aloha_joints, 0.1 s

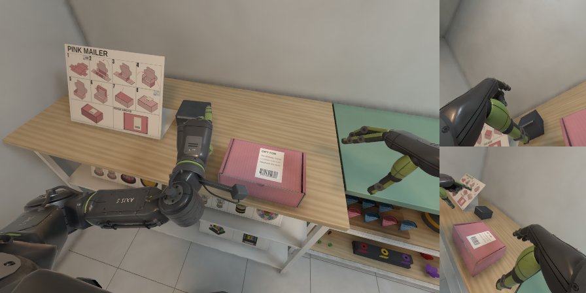R joints 31 67 -22 122 83 -50 13, 454 -199 215, 15 42 -89, 81 46 35, 96, tips 15 -12 123, 21 105 124, 4 106 125, -13 107 121, -28 104 102. L joints 33 40 -63 138 -42 -91 71, 467 160 208, 80 16 -57, -57 -10 -82, 72, tips 15 12 123, 15 -105 124, 7 -43 74, -10 -40 66, -22 -39 60. Torso joints 423. Base. Head 16 47. Camera 98 21 572, 66 19 -73, 27 -96 0
[0.581, 0.699, -1.102, 2.409, -0.728, -1.584, 1.239, 0.75, 0.015, 0.012, 0.123, 0.015, -0.105, 0.124, 0.007, -0.043, 0.074, -0.010, -0.040, 0.066, -0.022, -0.039, 0.060, 0.538, 1.162, -0.389, 2.133, 1.453, -0.867, 0.223, 1.00, 0.015, -0.012, 0.123, 0.021, 0.105, 0.124, 0.004, 0.106, 0.125, -0.013, 0.107, 0.121, -0.028, 0.104, 0.102, 0.423, 0.000, 0.000, 0.000, 0.279, 0.820]

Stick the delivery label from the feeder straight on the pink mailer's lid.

done
